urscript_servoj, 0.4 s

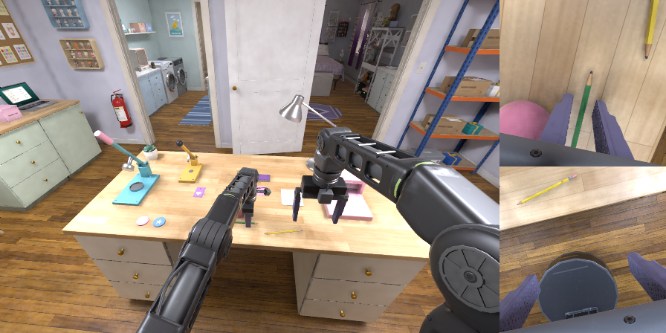R joints -37 20 -27 87 -11 78 14, 510 -156 268, 0 0 -100, 0 -100 0, 110. L joints -18 80 -27 30 7 75 -79, 689 66 13, 0 0 -100, -100 -2 0, 26. Torso joints 531. Camera 61 7 758, 82 7 -57, 9 -100 0
servoj([-0.6394, 0.3549, -0.4646, 1.5264, -0.1910, 1.3678, 0.2398]) # right
rq_move(0) # right
servoj([-0.3181, 1.4012, -0.4705, 0.5243, 0.1218, 1.3131, -1.3740]) # left
rq_move(194) # left
set_torso([0.531])

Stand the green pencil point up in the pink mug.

servoj([-0.3192, 1.3981, -0.4705, 0.5314, 0.1216, 1.3089, -1.3748]) # left
rq_move(255) # left
